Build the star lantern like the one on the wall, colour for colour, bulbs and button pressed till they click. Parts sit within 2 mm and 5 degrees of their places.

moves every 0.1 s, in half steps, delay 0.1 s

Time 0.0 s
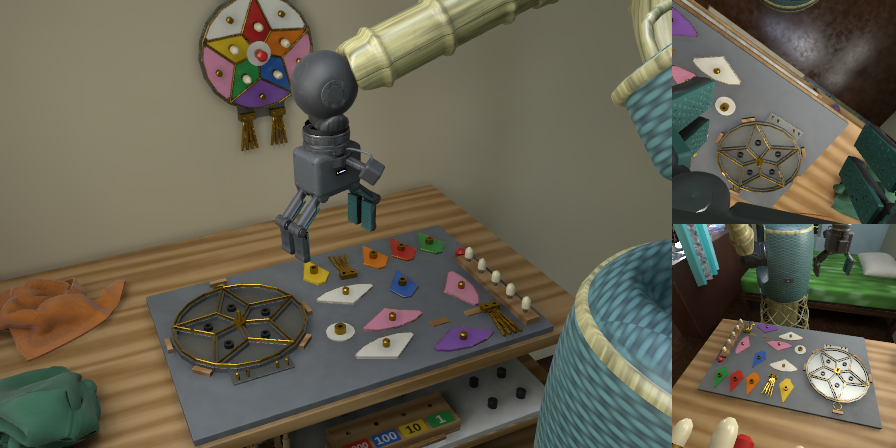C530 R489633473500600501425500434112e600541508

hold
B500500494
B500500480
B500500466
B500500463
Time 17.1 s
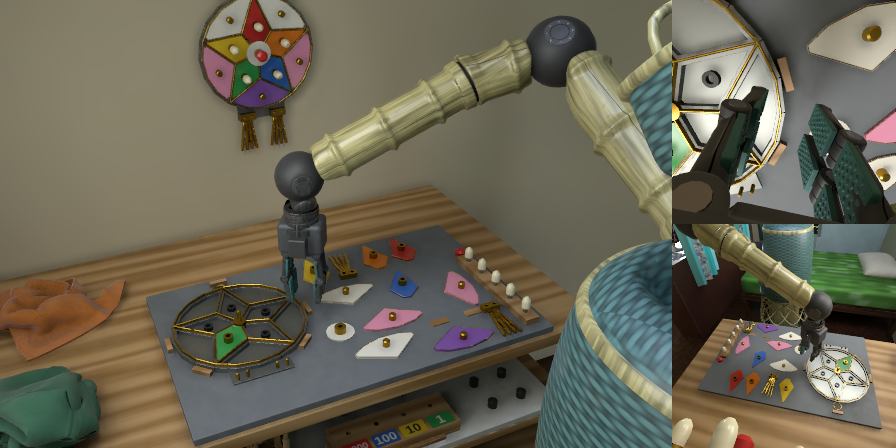C530 R478692531499600500599501483040e589587545

R592502550500496498500e588496526
R590502551500496498500e590498524
R590502549e589502520
R590502549e589504518
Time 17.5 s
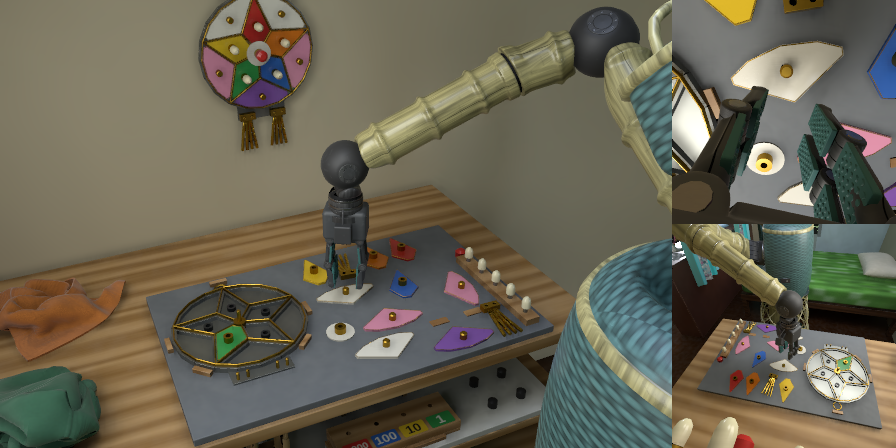C530 R497692542499600500599501485040e608586551

R588504549500498498500e588506516
R578506543e577506511
R566510536500498500500e565508507
R550512527e549510507
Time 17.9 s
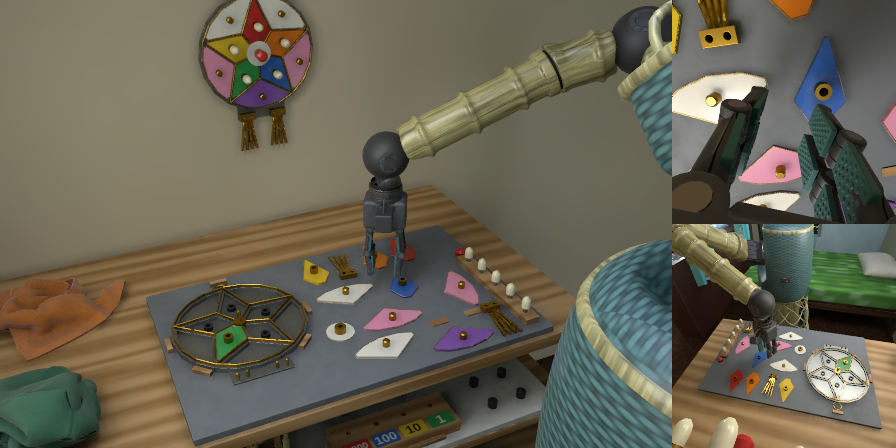C530 R516693553500600500599500486040e627587554

R536514520e532508507
R519510512e513504503
Re502502500
hold
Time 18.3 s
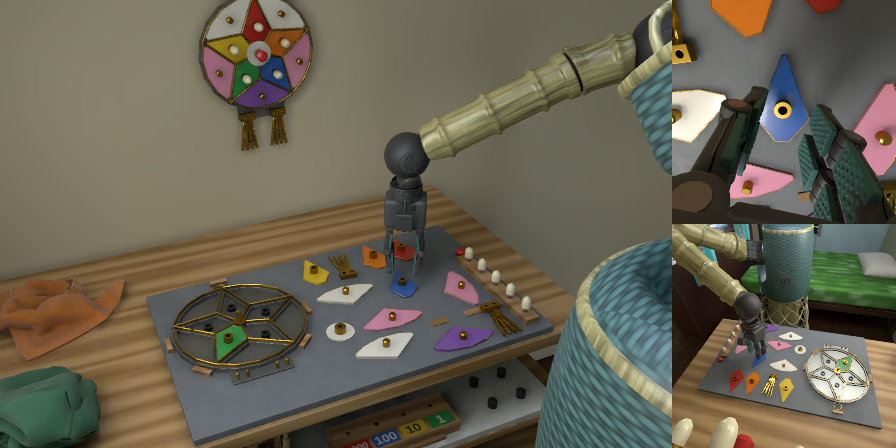C530 R524696557499600500599501487040e635589555

hold
hold
hold
R498510499
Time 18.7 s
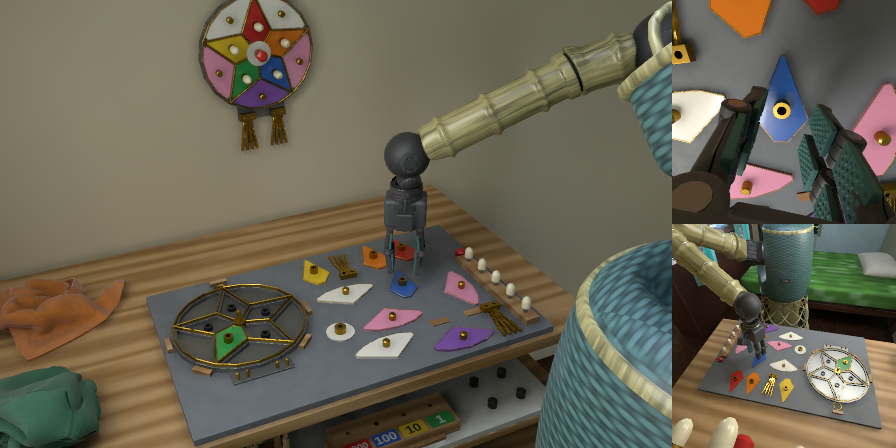C530 R524695557500600500599500487040e635589555

R496520499
R496526499
R498528500
R500528500
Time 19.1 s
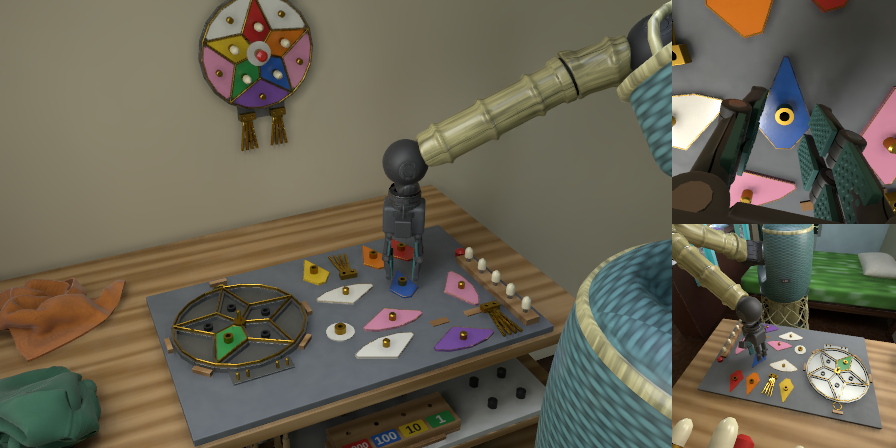C530 R524701557500600500599500487040e633590556

R500526500
R500518500e496512507
R500510498
R500504498
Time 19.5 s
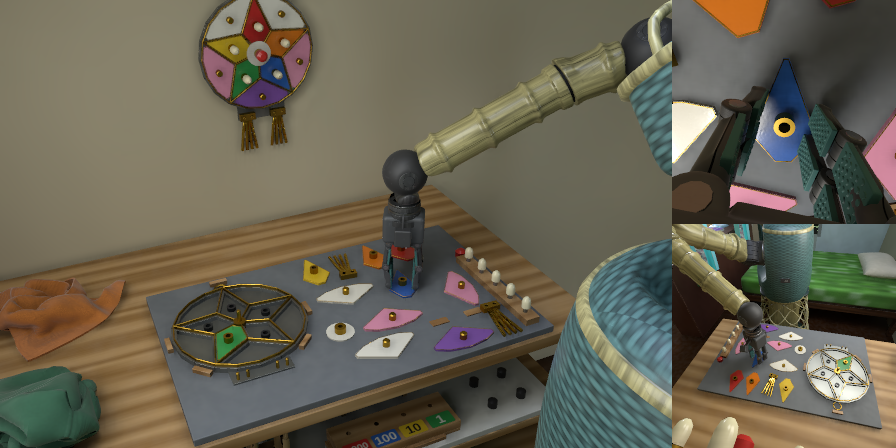C530 R524705557500600500599500487040e632592557

hold
R500500500500500500460
hold
hold
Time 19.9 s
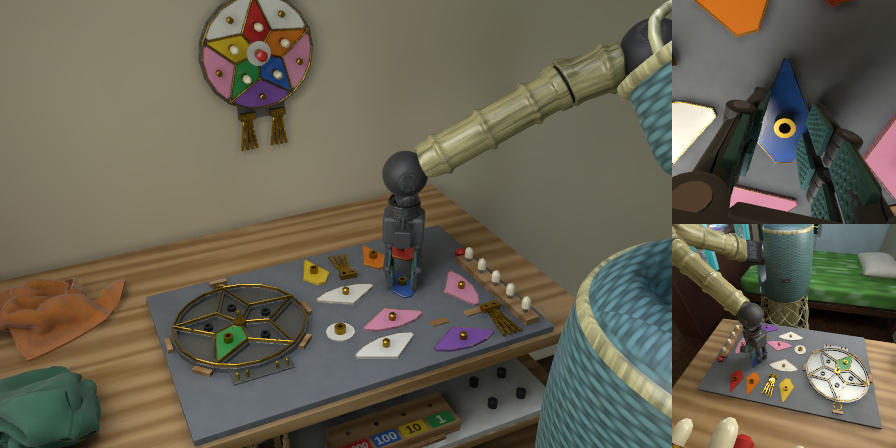C530 R524705557499600500599501487026e632592557

hold
hold
hold
R498482499
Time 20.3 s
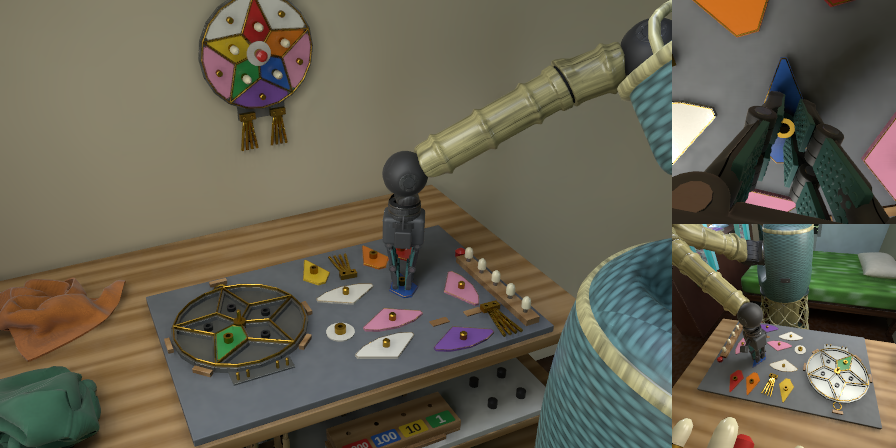C530 R524705557499600500599501487012e632592557

R490462494500502500500
R474450484500518498500
R454452472501534498500e460466479
R440462463501548498500
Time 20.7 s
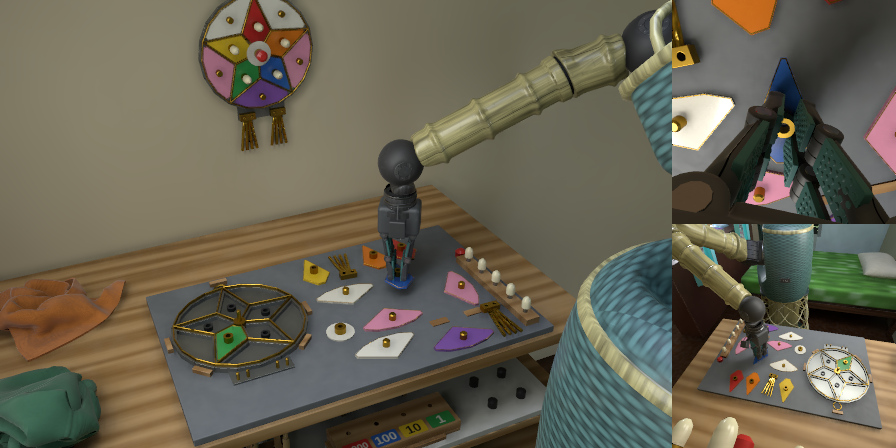C530 R520697555500600500597500478012e630589555

R435474460500558500500
R435482462500562500500
R438488463500564500500e429470470
R440492465500564500500e433474471
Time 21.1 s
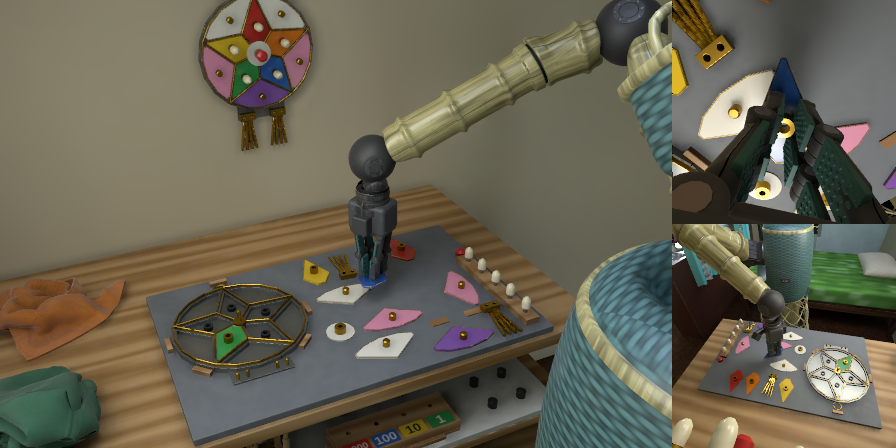C530 R506692547500600500579500439012e616581549

R445494468500564500500
R447496467500564500500
R447498467500564500500
R447500467500562500500e439480459
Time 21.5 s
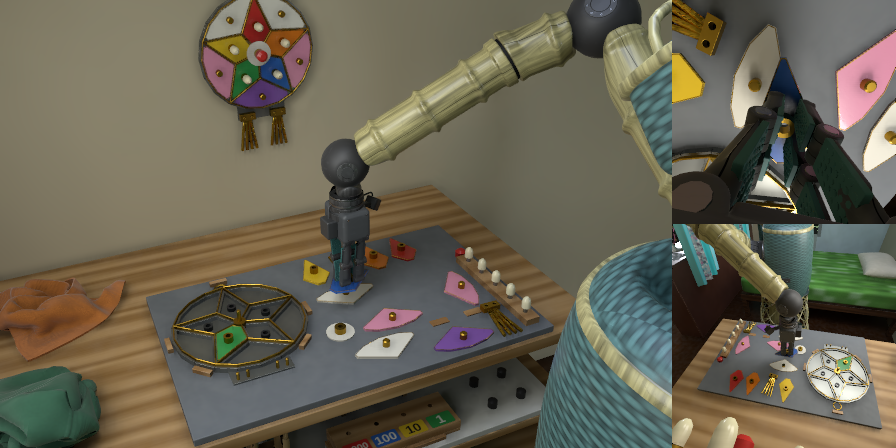C530 R495691540501600500542500409012e601574541

R447498469500562500500e441482459
R447498467500564500500e438482455
R445498466500564500500
R445502466500564500500
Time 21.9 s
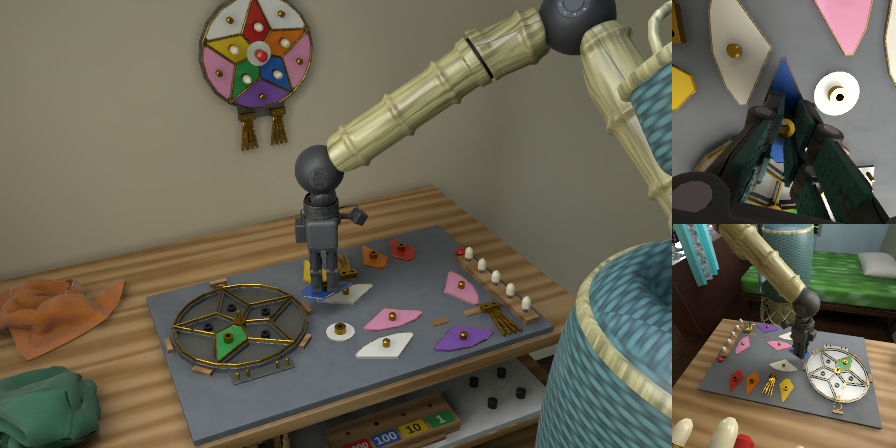C530 R483691533500600500496500400012e587570532

R443502466500564500500
R438502463500562500500e431492444
R435504462500560500500e431498444
R433506460500556500500e433504444
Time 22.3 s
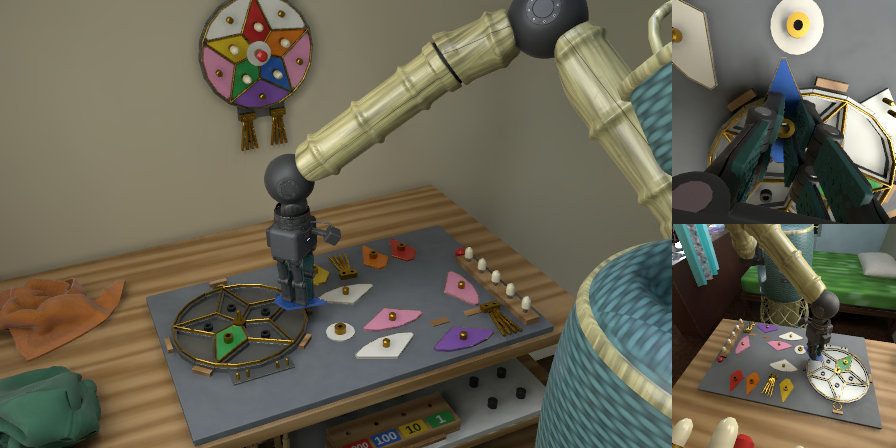C530 R470691525500600500451500413012e572568520

R435508462502548500500e436508447
R447512467502534500500
R461516476500518502500
R481512488
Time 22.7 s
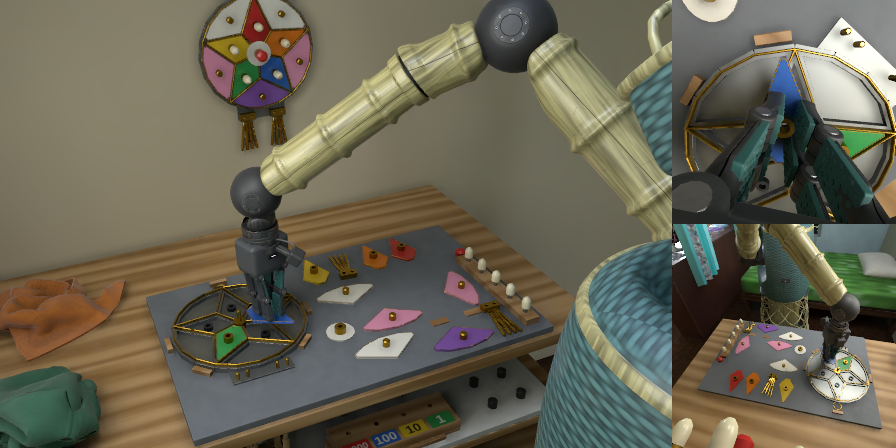C530 R457694518501600501427501432012e559569509

R495502497500502500500
hold
R500500500500500500500
hold
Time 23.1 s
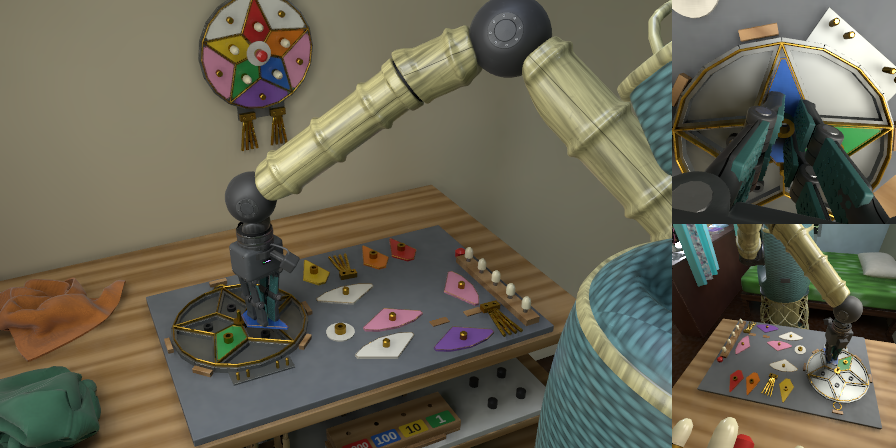C530 R456695517500600500426501433012e556570507

R500508502
R502516501500498500500
R500520502500496500500
R500520502
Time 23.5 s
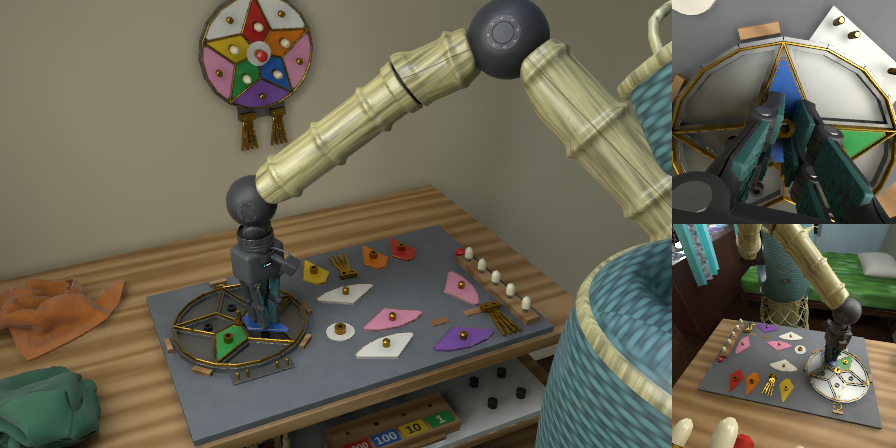C530 R456697517500600500426500432012e556571508

R500518500
R502516500
R500512500
R500512500
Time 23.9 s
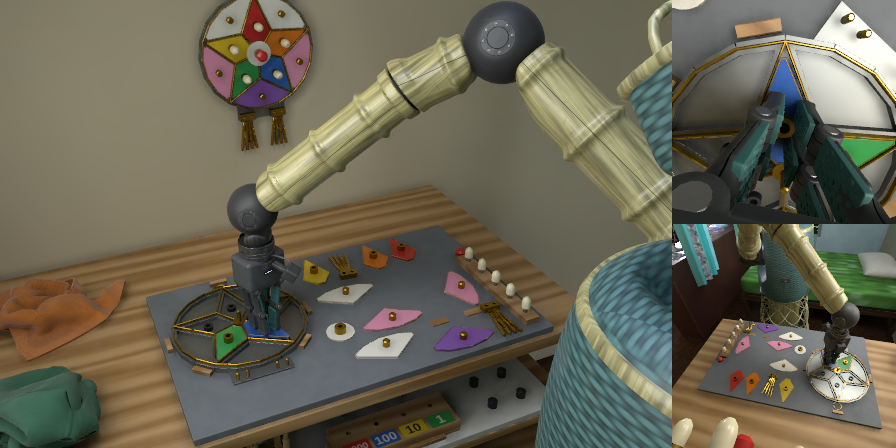C530 R456700517500600500427500432012e554573508

R500514502
R500510502
hold
hold
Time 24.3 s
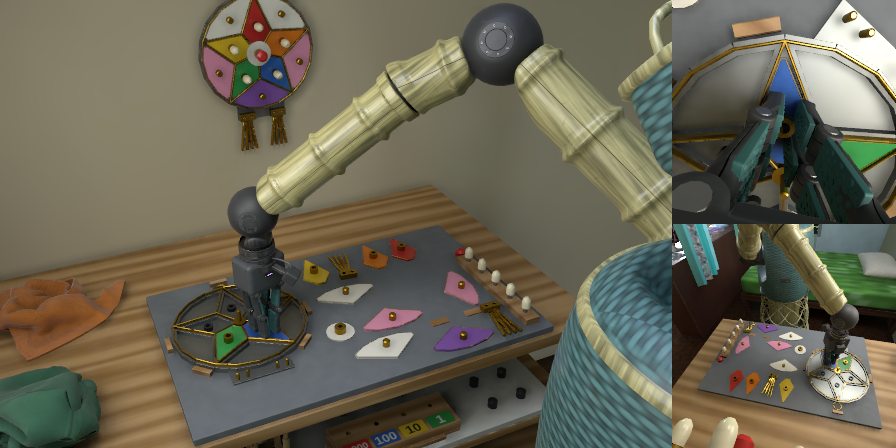C530 R456702517500600500427500432012e554574508

R500506502500500500515
hold
hold
R500508500
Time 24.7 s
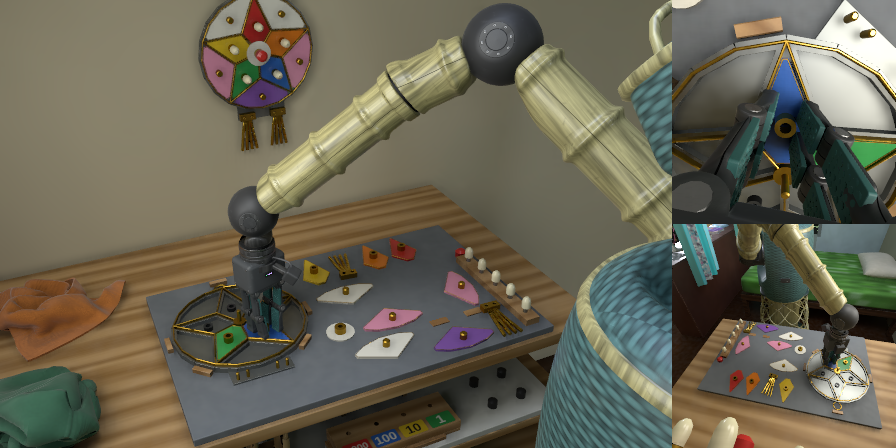C530 R456702517500600500427500432026e554574509

hold
hold
R500488500
R503470503500500500513
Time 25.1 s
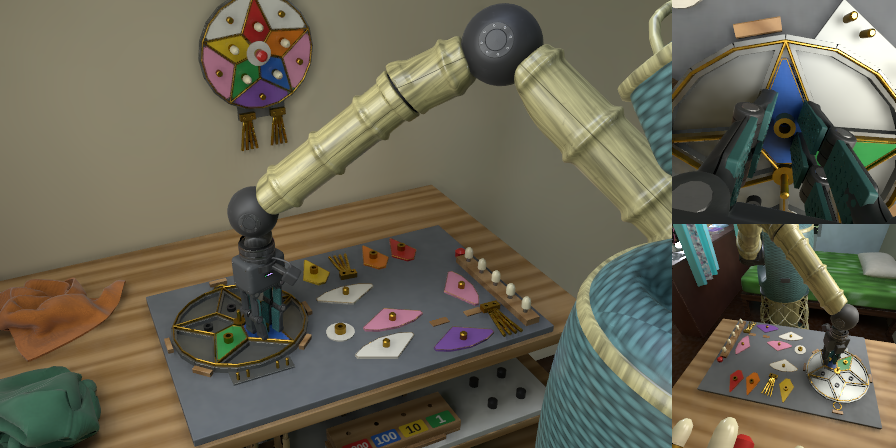C530 R456702517500600500427500432026e554574508

R519460520500498502500
R538462540500496502500e547478526
R558472560500492500500e561482541
R568484570500486500500e567486548
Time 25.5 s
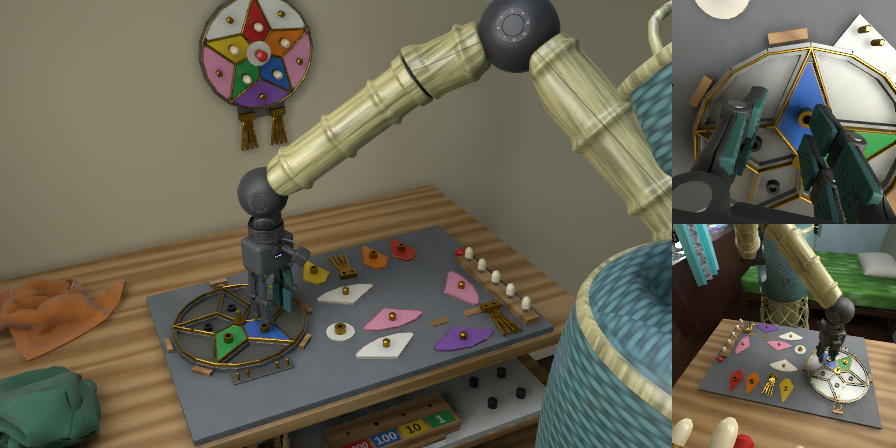C530 R462694523500600500428500430040e560570510

R573488575500482500500e570490551
R576492577500480500500e570496553
R574496579500480500500e570502553
R574498579500478500500e572504551
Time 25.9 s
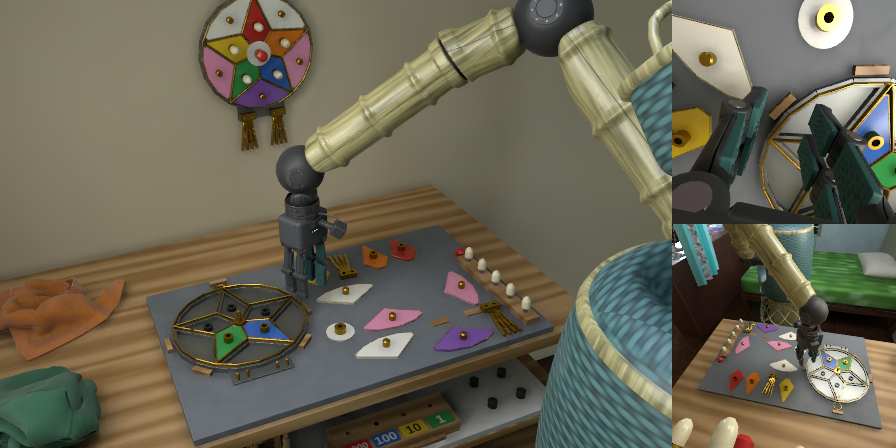C530 R477692540499600500438500421040e575568521

R574498579500476500500e571508549
R574500579500476500500e573510546
R574500579502476500500e572514544
R574500579501476498500e572514543
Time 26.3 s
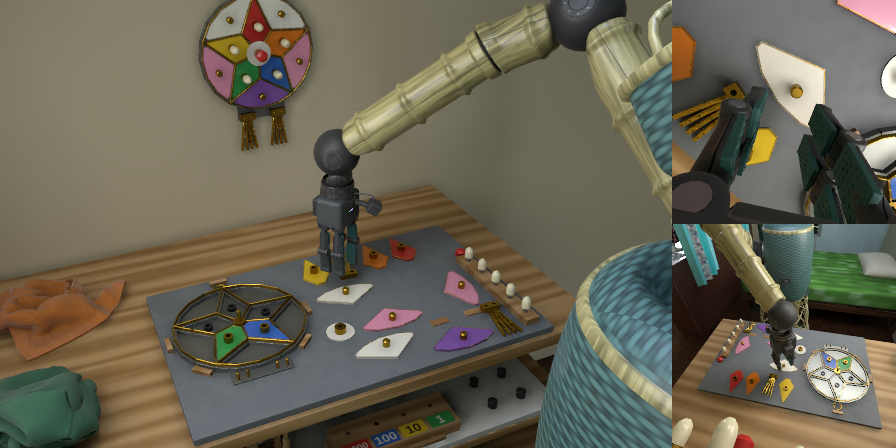C530 R493692557499600500453499412040e591569532

R576500577500478498500e571516541
R574502579500478500500e572518536
R574504579500480500500e569520533
R571506576500482500500e565522530
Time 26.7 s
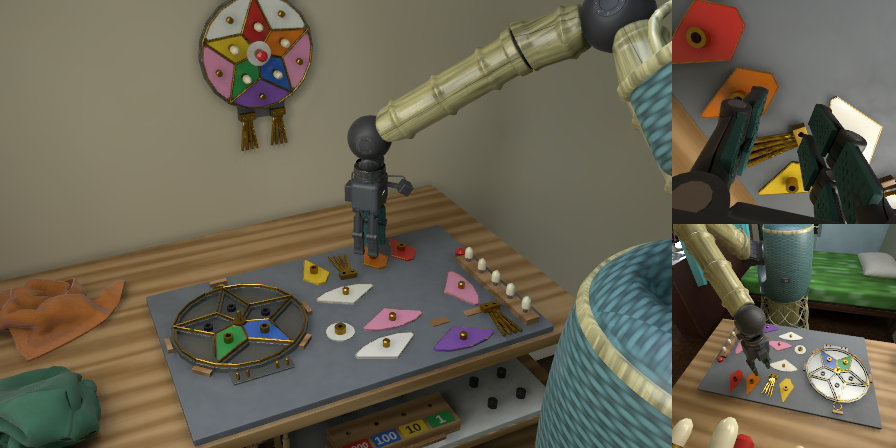C530 R510692574500600500469500405040e607573541

R564506569502486500500e557520525
R557510558502490500500e548520521
R544512545502494500500
R530514532500496500500
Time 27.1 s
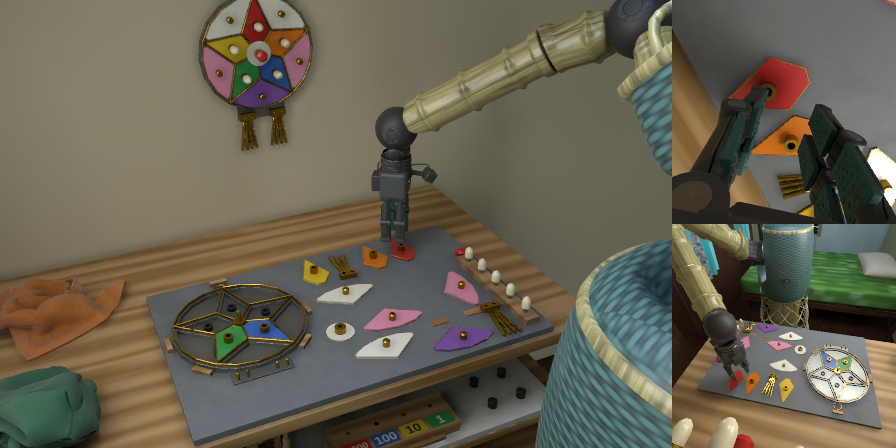C530 R523694588500600500478500402040e620577547

R514508515
R505504505
hold
hold
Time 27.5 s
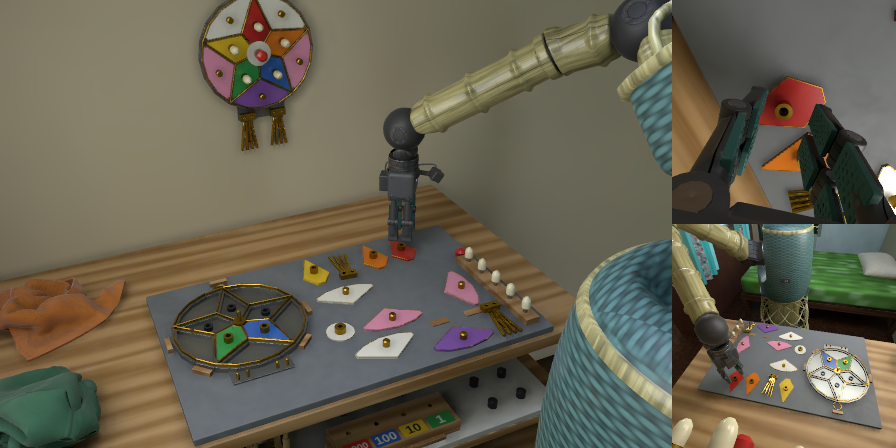C530 R526696592499600500479500402040e623579549

R498508499
R498518500
R498526500
R500528500
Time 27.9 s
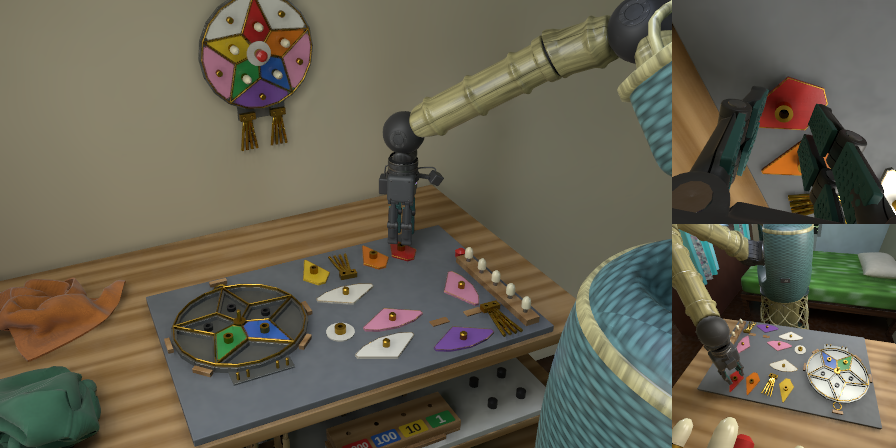C530 R526698592500600500479500402040e622580549

R500528498
R500526498
R500518500
R500510500
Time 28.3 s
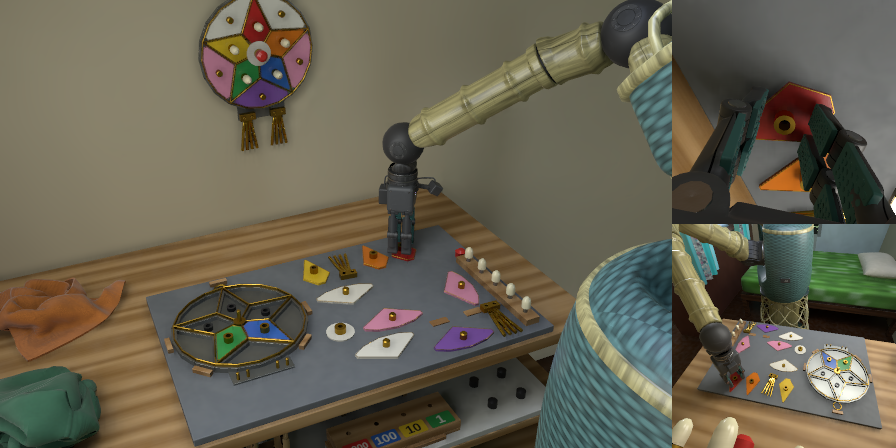C530 R526704592500600500479500402040e620582551

hold
R498502499500500500460
hold
hold
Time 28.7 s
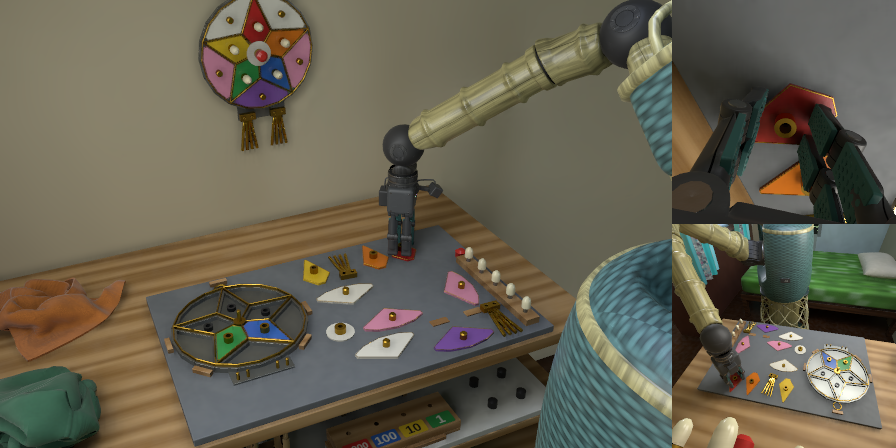C530 R526705592500600500479500402034e620583551

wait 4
R500500498500500500500
hold
hold
R498482499e508498500
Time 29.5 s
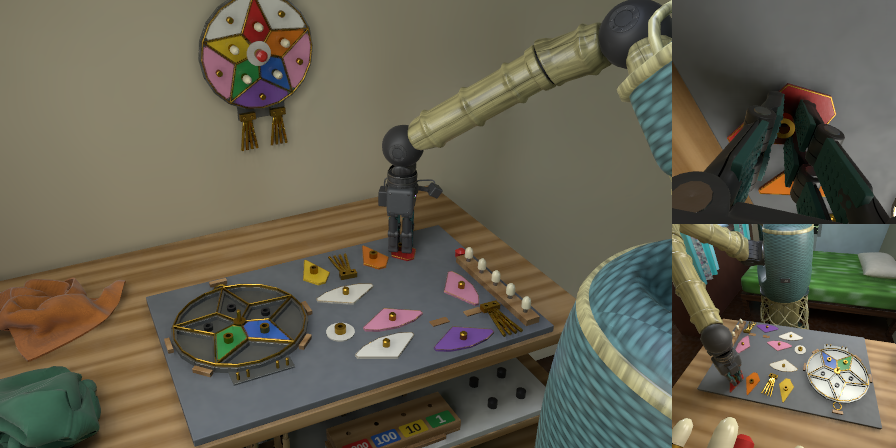C530 R526705592500600500479500402013e619583551

R490464494e507490494
R474452484e491482488
R452454470e471480482
R429462459e450482481
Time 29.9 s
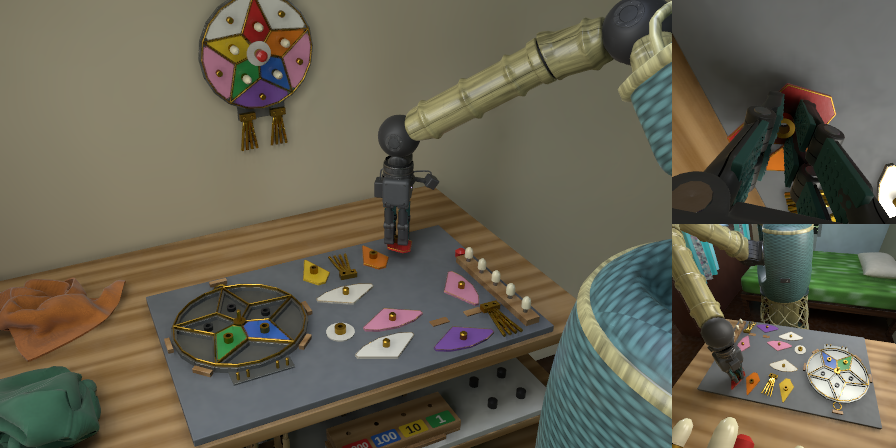C530 R522697589499600500479500402013e620581549

R417470452e436488480
R409480448500502500500e429492480
R407486444e425498479
R406490442e423502477
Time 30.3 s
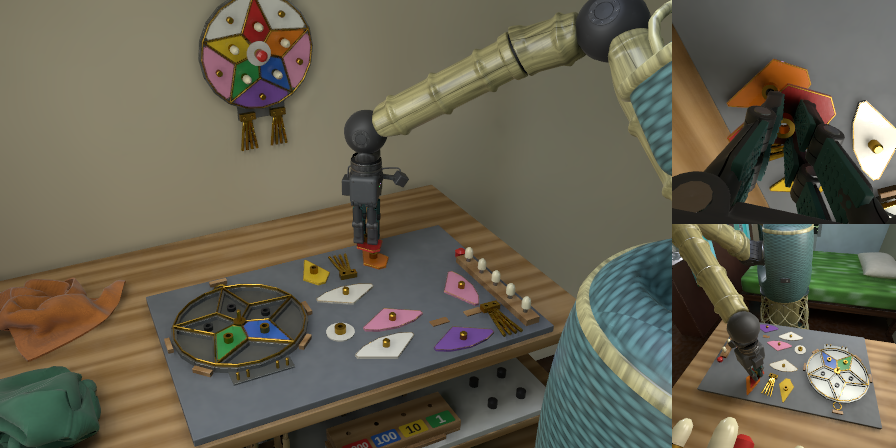C530 R504692579500600500478500402013e607578545

R407492444e422504475
R407496444e422508475
R405498445500502500500e422512475
R407500444e422516473
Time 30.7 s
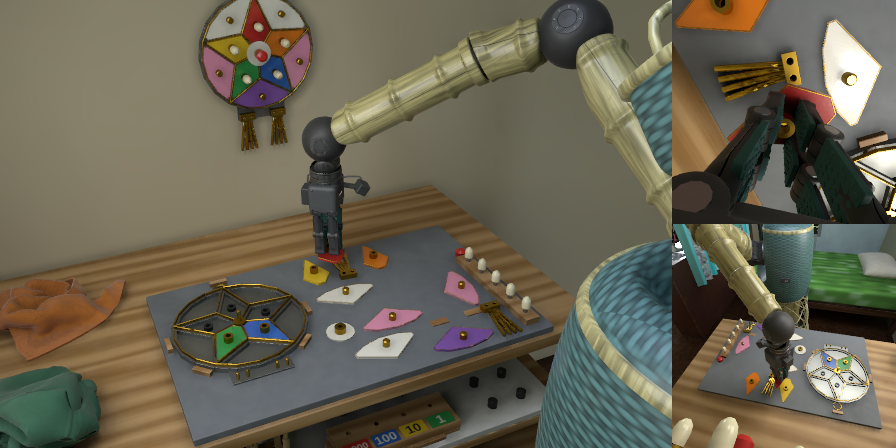C530 R484691566500600500478500402012e590578539

R405500445e423518469
R407502444e422520467
R407502444e424522467
R407502444500502502500e426526464
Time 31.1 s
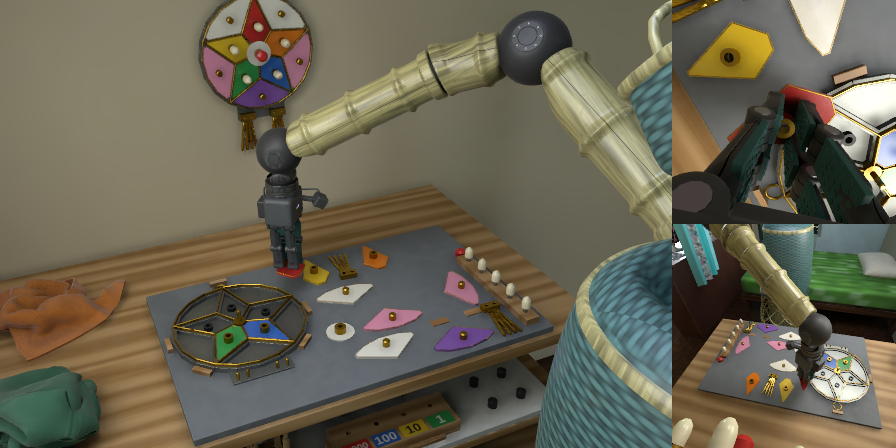C530 R463691554501600500477500403012e572582533

R409506446e425532462
R417506452e432532465
R428508457e441530469
R445512468e454528478
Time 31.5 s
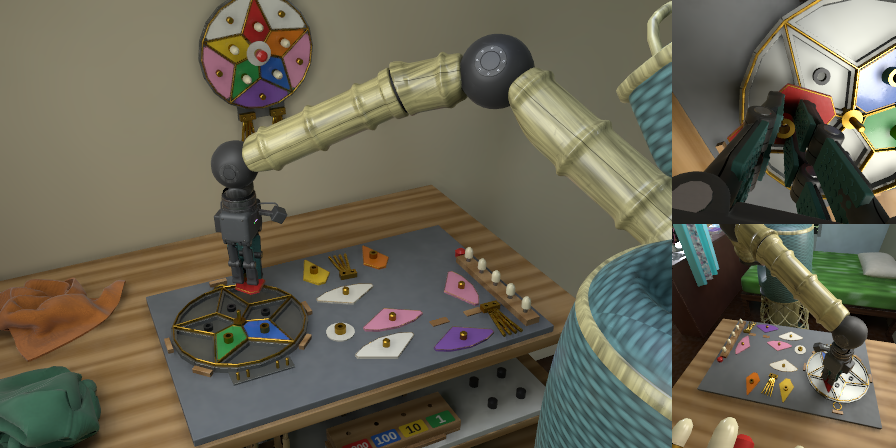C530 R444692543500600500477500403012e557589525

R461514476
R481510488
hold
R500498500
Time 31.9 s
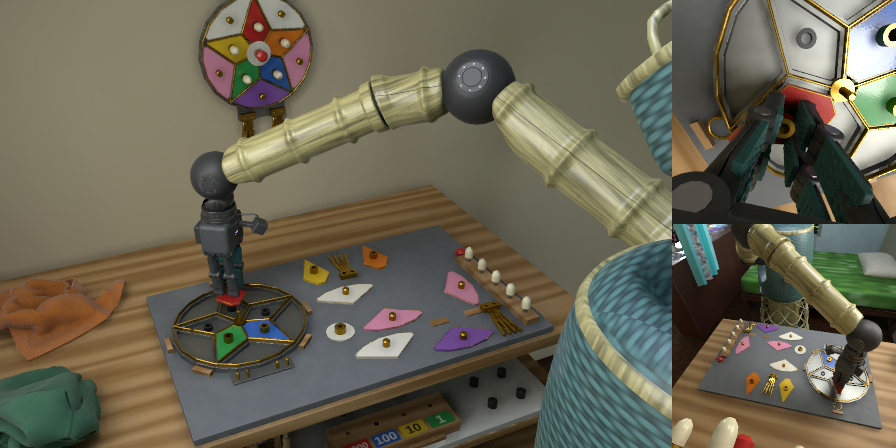C530 R437694539500600500476500403012e549594521

hold
R500502500
R500508500
R500516498
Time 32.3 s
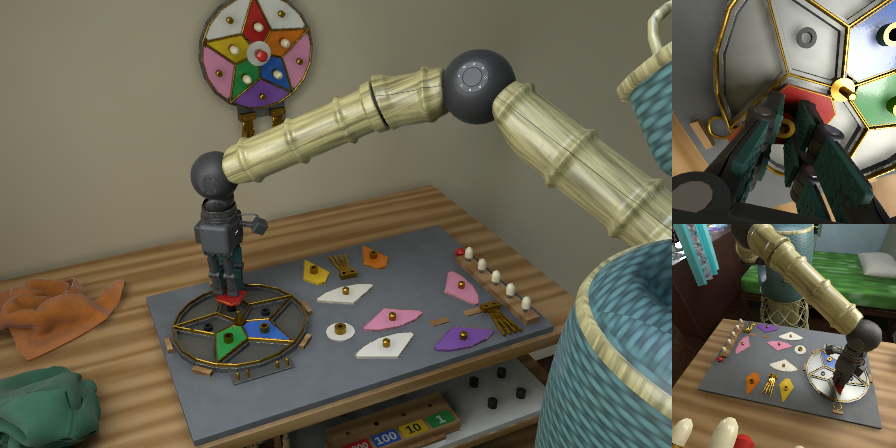C530 R437695539500600500477500403012e549594521

R500520498
R501522498500498500500
R502518500
R502516500
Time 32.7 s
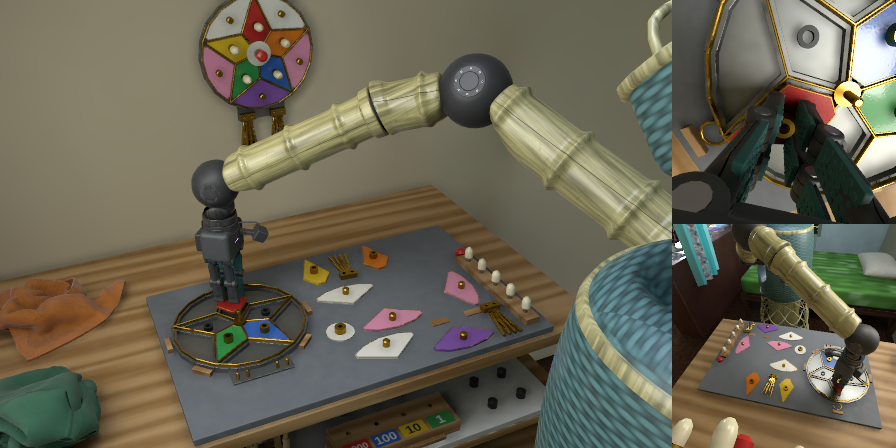C530 R437699538500600500477500403012e548596521

R500512500
R500510500
R500508500
R500508500
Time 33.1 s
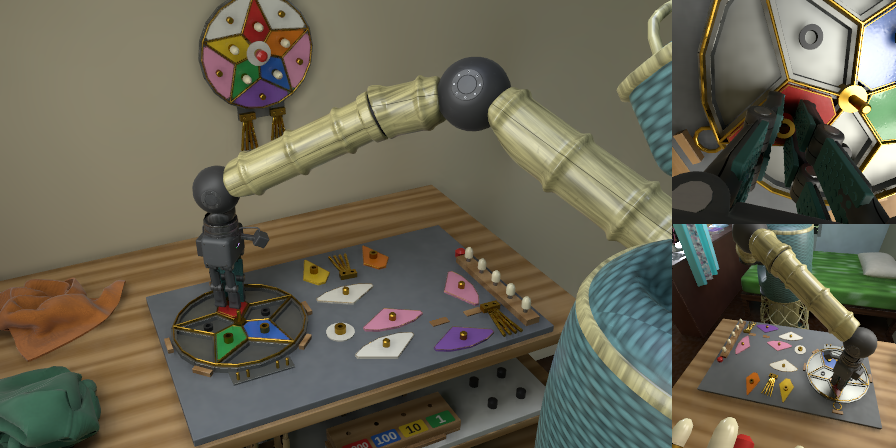C530 R437702538500600500477500403012e548597522

hold
hold
R500506500500500500514
hold
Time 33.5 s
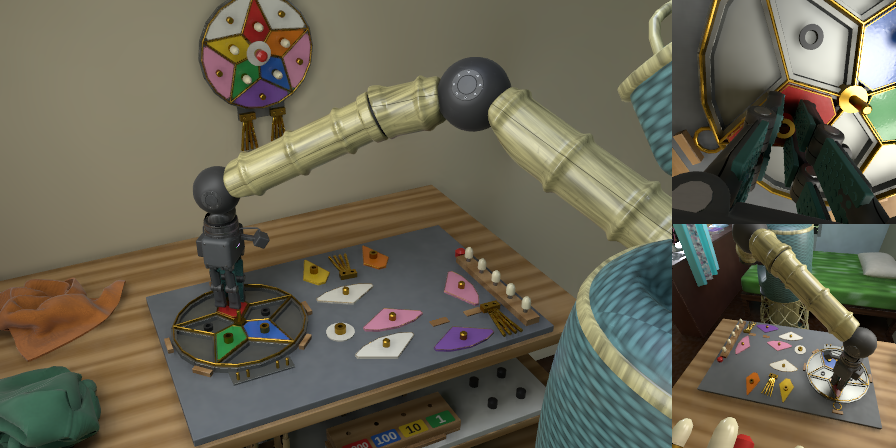C530 R437702538499600500477500403013e547597522

hold
hold
hold
hold
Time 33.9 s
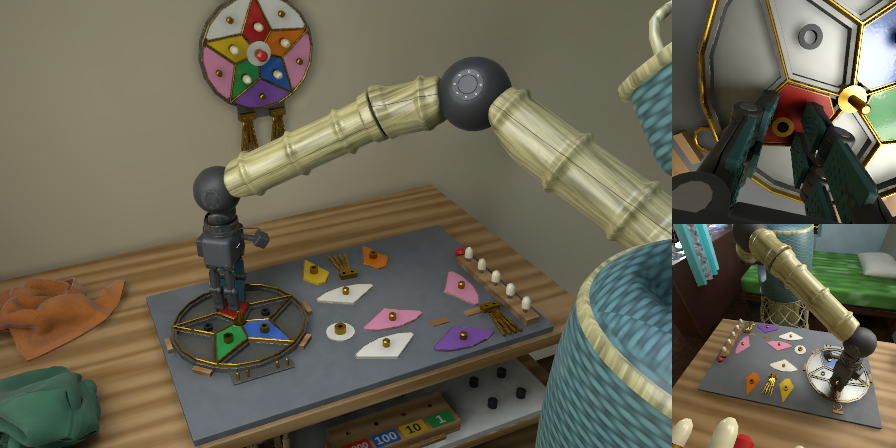C530 R437701538499600500478500403026e548597522

R500490500
R503472503500500498513
R520460514
R543460525
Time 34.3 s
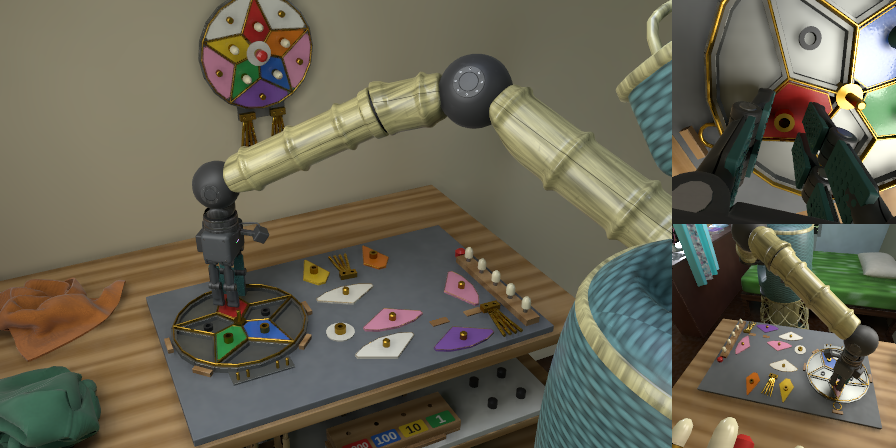C530 R438698539500600500478500403036e548595521

R565472538500498500500e559464531
R579480549500496500500e571466541
R587490553500494500500e576470542
R589492555500494500500e575472540
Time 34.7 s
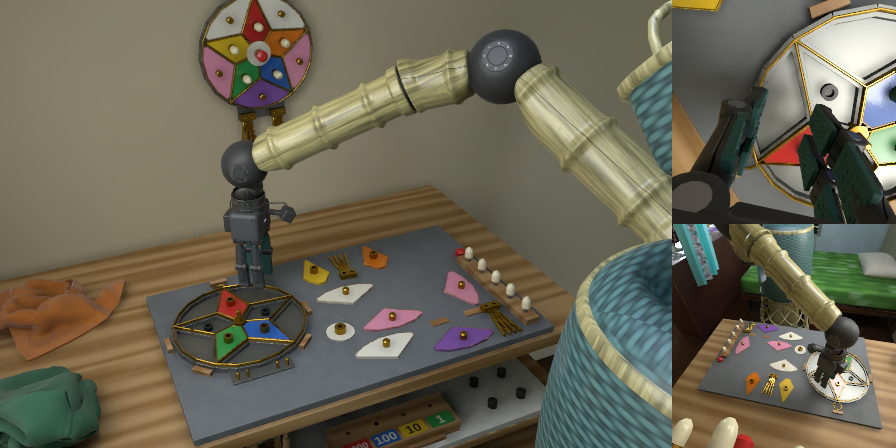C530 R452692548500600500479500402040e560588527

R589496555500492500500e575478538
R587496555500492500500e574482536
R589498555500492498500e574486534
R589500555500492498500e576488533
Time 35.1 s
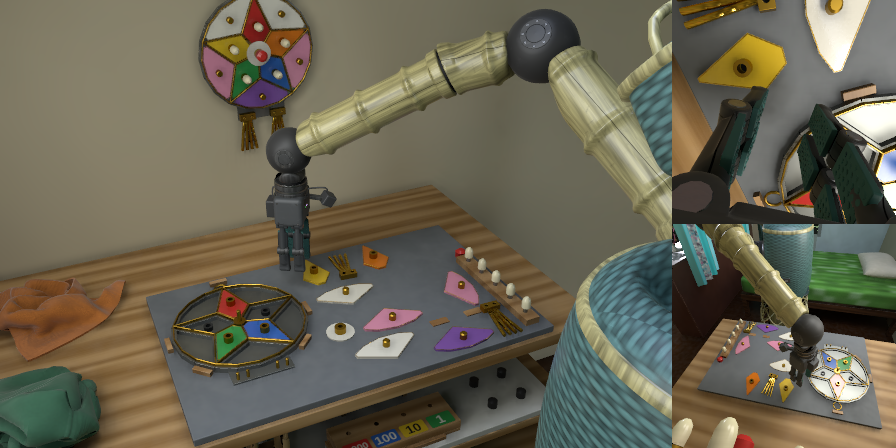C530 R471692560499600500485500401040e576583535

R589500555500494500500e575492531
R589502555500494500500e574494528
R587504553500494498500e574496526
R584504552500494498500e570500525
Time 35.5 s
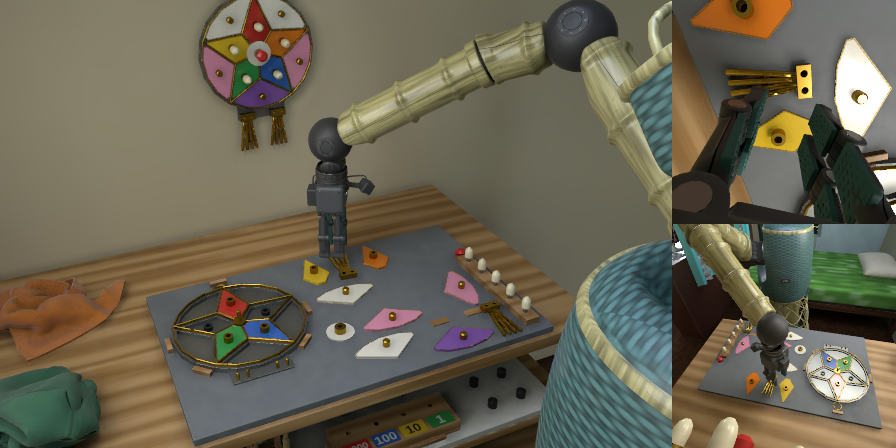C530 R491692572499600500490500401040e593580542

R575506548500494500500e562500520
R565508542e554504518
R551512531
R536516520
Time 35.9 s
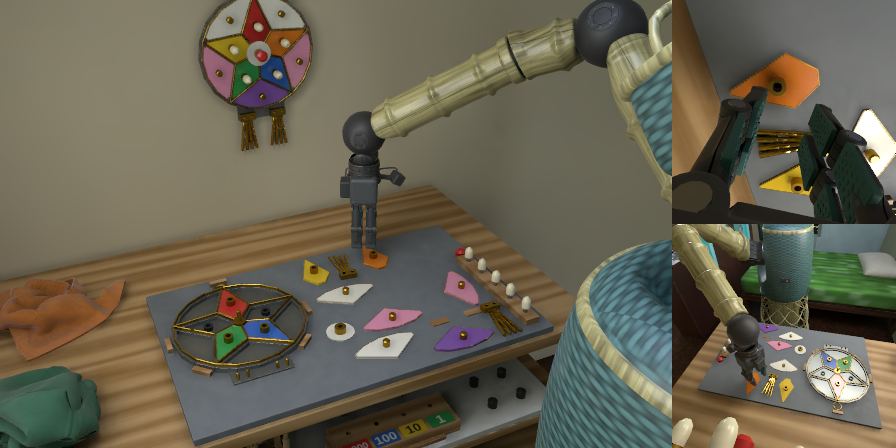C530 R506694582499600500493500400040e607581547

R519510510
R505502503500498498500
hold
hold
